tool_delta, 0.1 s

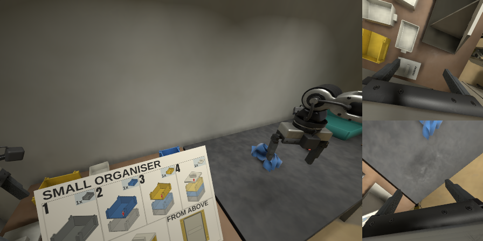R 353 317 346, 1 100 5, 99 0 -14, 110. L -390 341 182, 16 98 8, 49 0 -87, 110. Base. Head -5 27. Camera 1385, 0 46 89, 100 0 0

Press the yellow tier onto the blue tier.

R500500501 L491474516500494506500 B500500500
